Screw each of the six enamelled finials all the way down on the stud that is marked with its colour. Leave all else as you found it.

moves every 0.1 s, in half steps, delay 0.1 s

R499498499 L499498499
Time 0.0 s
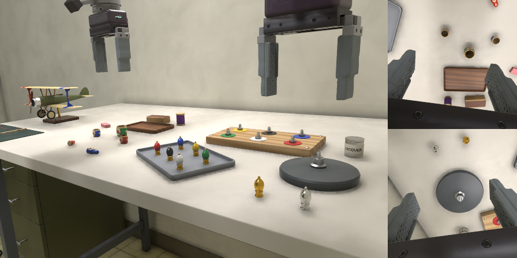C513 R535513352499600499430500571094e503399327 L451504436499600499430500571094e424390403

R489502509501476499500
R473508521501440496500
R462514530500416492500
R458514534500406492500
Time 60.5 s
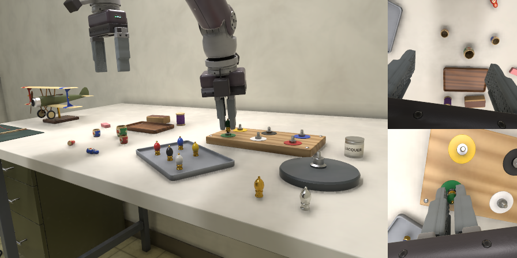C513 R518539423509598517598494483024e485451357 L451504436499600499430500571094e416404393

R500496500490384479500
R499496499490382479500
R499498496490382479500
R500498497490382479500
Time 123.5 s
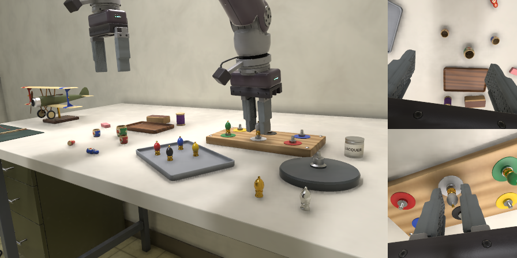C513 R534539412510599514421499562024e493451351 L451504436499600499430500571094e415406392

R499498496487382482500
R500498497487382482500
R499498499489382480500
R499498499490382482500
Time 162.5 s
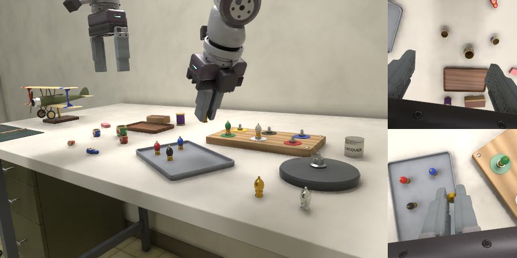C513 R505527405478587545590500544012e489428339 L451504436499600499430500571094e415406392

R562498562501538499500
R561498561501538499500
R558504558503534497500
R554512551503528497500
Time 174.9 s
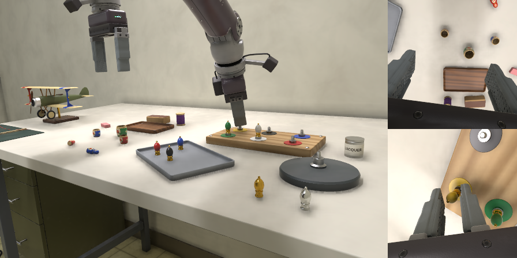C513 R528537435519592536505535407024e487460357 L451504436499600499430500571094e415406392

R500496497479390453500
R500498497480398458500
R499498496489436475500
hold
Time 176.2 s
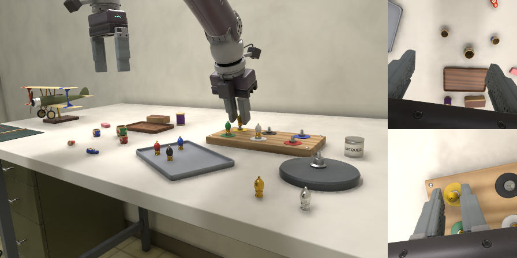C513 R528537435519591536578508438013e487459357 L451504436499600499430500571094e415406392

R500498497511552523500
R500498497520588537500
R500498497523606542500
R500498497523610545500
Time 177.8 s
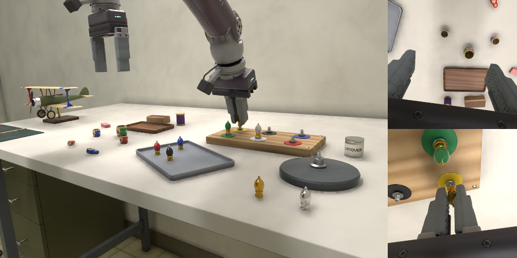C513 R527537435519592536426490566012e487460357 L451504436499600499430500571094e415406392

R501498499523608545500
R501498499526610545500
R501498499526610545500
R501500499526610545500
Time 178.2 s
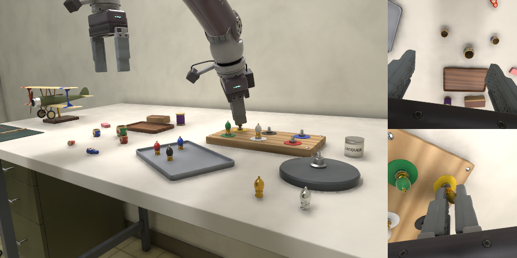C513 R527537435519592535504464593013e487460357 L451504436499600499430500571094e415406392

R501500499526610545500
R500500497526610542500
R500502497524610544500
R500502497524610544500
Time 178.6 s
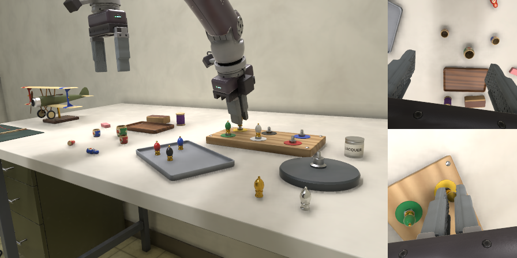C513 R527537435518591536579465550013e487460357 L451504436499600499430500571094e415406392

R500502497521610544500
R500502497520602540500
R500500497513560524500
R499500499503508503512
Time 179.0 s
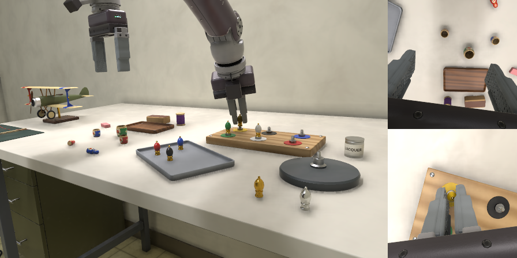C513 R527537435519591536596490475012e487459357 L451504436499600499430500571094e415406392

R500500497490452482500
R500498497481410465500
R499496499479394456500
R499496499479392456500
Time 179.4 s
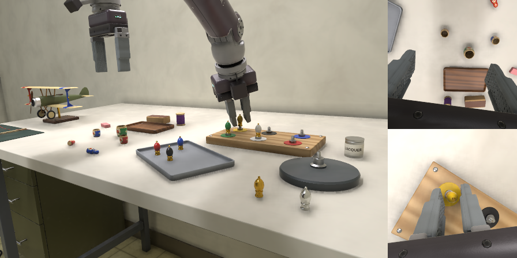C513 R528538435518591536595474519024e487460357 L451504436499600499430500571094e415406392

R499496496479390456500
R499498496477390455500
R500498497477390455500
R499496499479390456500
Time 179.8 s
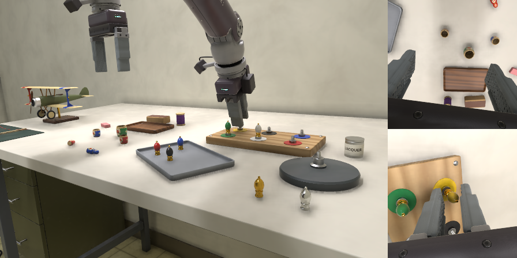C513 R527538435519591536538460583024e487460357 L451504436499600499430500571094e415406392

R500496497479392456500
R499498496477392455500
R499498496477390455500
R499498496477390455500
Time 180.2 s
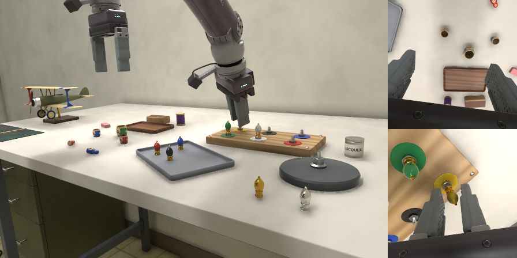C513 R528538435519591536443480580024e487460357 L451504436499600499430500571094e415406392

R500498497477390455500
R499498499477390455500
R499498496479392456500
R499498496479392456500
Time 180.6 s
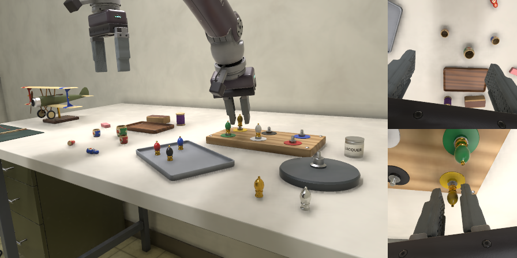C513 R528538435519591536402515512024e487460357 L451504436499600499430500571094e415406392

R500496497477392455500
R500498497477390455500
R500498497477390455500
R499498496477390455500
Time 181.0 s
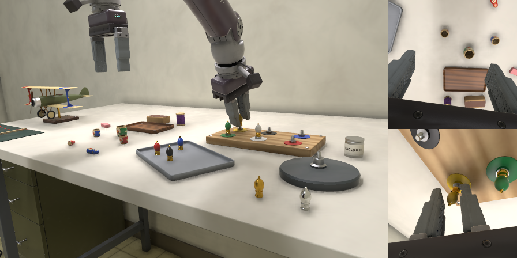C513 R528538435519591536434539435024e487460357 L451504436499600499430500571094e415406392

R497496497477390455500
R499498499479392456500
R500498497479392456500
R500498497477390455500
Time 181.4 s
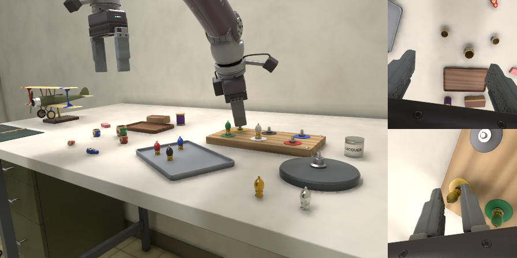C513 R528538435519591536516533407024e487460357 L451504436499600499430500571094e415406392

R499498496479390453500
R499498496480398458500
R500496497489436475500
hold
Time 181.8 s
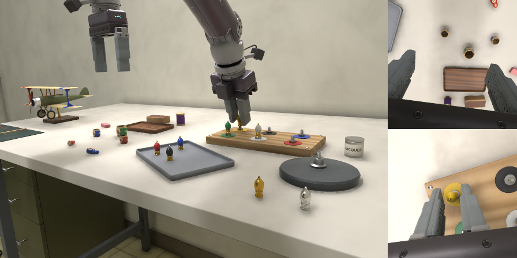C513 R528538435519591536578508438024e487459357 L451504436499600499430500571094e415406392

hold
R497498497500500500500
R497498497500500500476
R499498496501506501500
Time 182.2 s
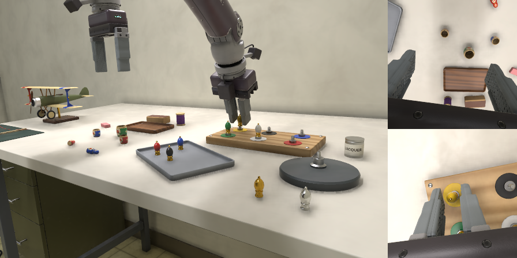C513 R527538435519591536579508439015e487459357 L451504436499600499430500571094e415406392

R500498497503516506500
R500498497510552521500
R500498497519590538500
R500498497523606545500
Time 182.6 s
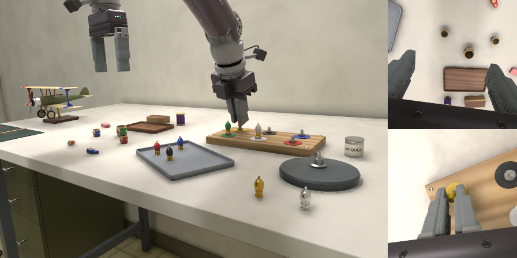C513 R527538435519591536558519421013e487460357 L451504436499600499430500571094e415406392

R500498497524610544500
R500498497524610544500
R499500499526610545500
R499500499526610545500
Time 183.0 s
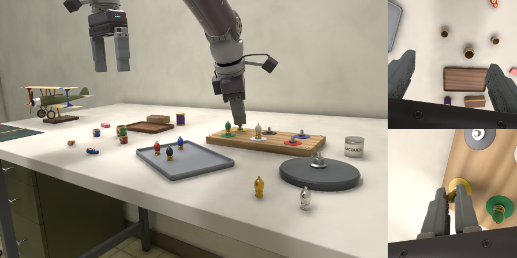C513 R528537435519592535464540416013e487460357 L451504436499600499430500571094e415406392

R499502499524610544500
R499502499524608544500
R499502499524608544500
R499502499523610545500
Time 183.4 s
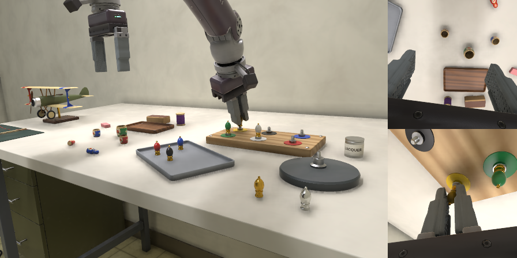C513 R527537435519591536410531469013e487460357 L451504436499600499430500571094e415406392

R499502499523610545500
R499500499524608544500
R499500499524608544500
R500498500524610547500
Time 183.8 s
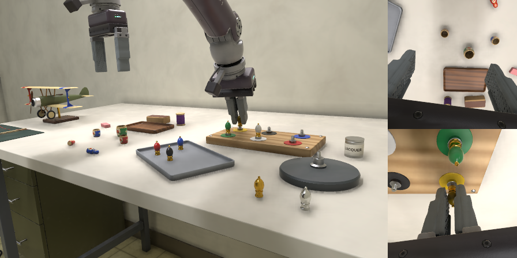C513 R527538435519591536413499550012e487459357 L451504436499600499430500571094e415406392

R501498499524610547500
R501498499524610544500
R501498499524610544500
R500498497526610545500
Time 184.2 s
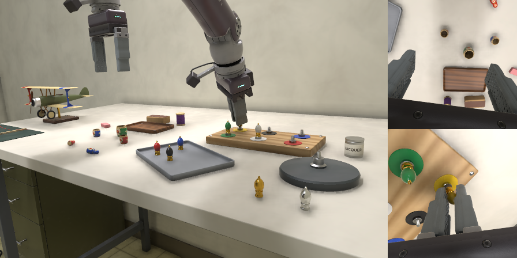C513 R527538435520592534482469593013e486460357 L451504436499600499430500571094e415406392

R500500497527610547500
R500500497527610544500
R500500497524610544500
R500502497524608544500
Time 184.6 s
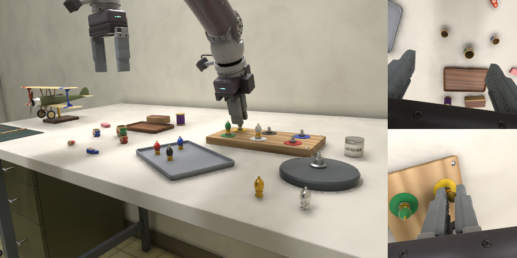C513 R527537435519592536573463558013e487460357 L451504436499600499430500571094e415406392

R500502497524608544500
R500502497521610544500
R500502497519602541500
R500500497513560524500
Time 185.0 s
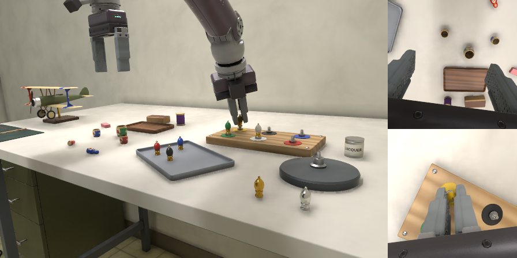C513 R527537435518592536598484490012e487460357 L451504436499600499430500571094e415406392

R500500497503508503512
R500500497491452480500
R499500499483412463500
R499496499479394456500
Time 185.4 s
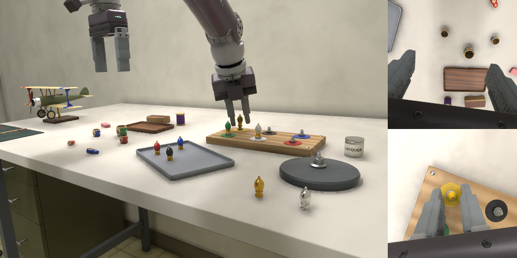C513 R528538435519591536597477507024e487459357 L451504436499600499430500571094e415406392

R497496497477390455500
R499496496477390455500
R500496497477390455500
R500498497477392455500
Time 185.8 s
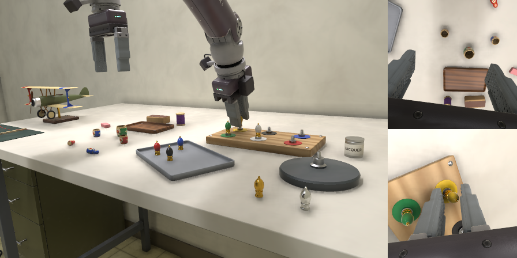C513 R528538435519591536548459578024e487459357 L451504436499600499430500571094e415406392

R500498497477392458500
R499498496477390458500
R499498496477390455500
R499498496477390455500
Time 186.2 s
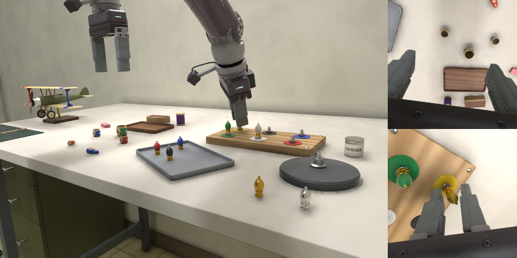C513 R528538435519591536463473589024e487460357 L451504436499600499430500571094e415406392

R499496499477390455500
R500498497479392456500
R499498496479392456500
R499498496477390455500
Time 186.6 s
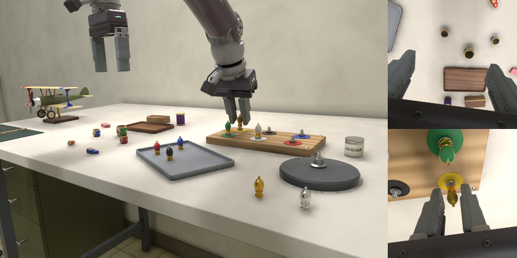C513 R528538435518591536410501543024e487460357 L451504436499600499430500571094e415406392

R499498499477390455500
R499498499477392455500
R499498496477392455500
R499498496479390456500
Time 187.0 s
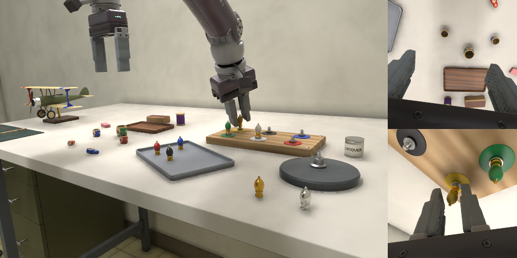C513 R527538435519592536419535452024e487460357 L451504436499600499430500571094e415406392

R500498497479390456500
R500498497477392455500
R500498497477392455500
R499498496479390456500
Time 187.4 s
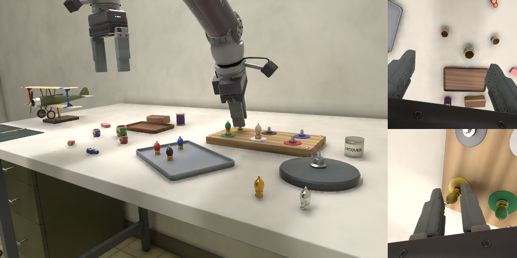C513 R528538435519592536483539409024e487460357 L451504436499600499430500571094e415406392

R499498496479390456500
R500496497477390455500
R499496499480398458500
R497498497489436475500
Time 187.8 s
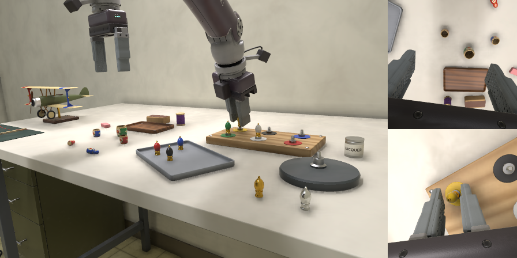C513 R528538435519591536572512431024e487460357 L451504436499600499430500571094e415406392

R499498496496478490500
hold
hold
hold
hold
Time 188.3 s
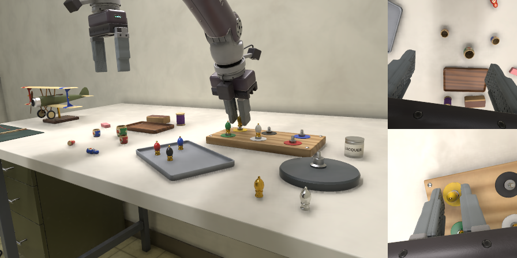C513 R527538435519591536578508438024e487460357 L451504436499600499430500571094e415406392

R500498497503504503476
R500498497504516507500
R500498497510552521500
R500498497520588537500
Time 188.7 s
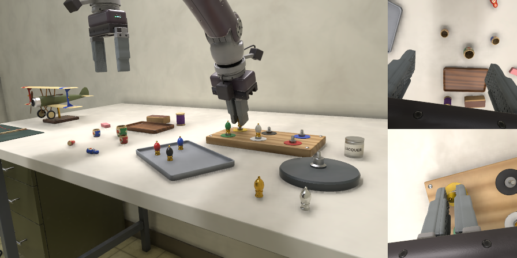C513 R527538435519591536571512431012e487460357 L451504436499600499430500571094e415406392

R500498497524606544500
R500498497523610545500
R500498497523610545500
R499500499526610545500
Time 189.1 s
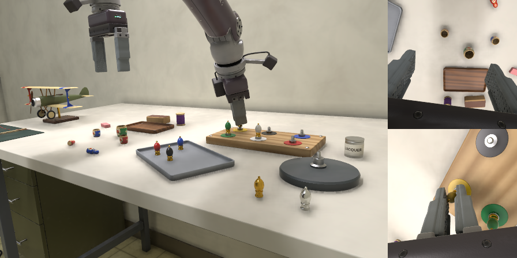C513 R528537435519592535496536407013e487460357 L451504436499600499430500571094e415406392

R499500499526610545500
R499502499524608544500
R499502499524608544500
R499502499524610544500
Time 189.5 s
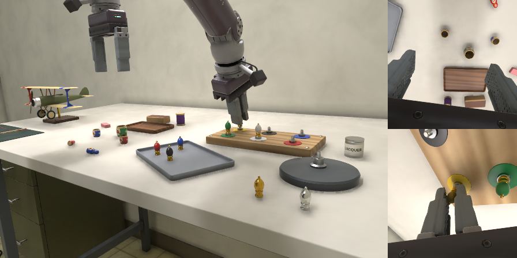C513 R527537435519591536415534460013e487459357 L451504436499600499430500571094e415406392

R499502499523610545500
R499502499523608545500
R499500499523608545500
R500500500523610545500
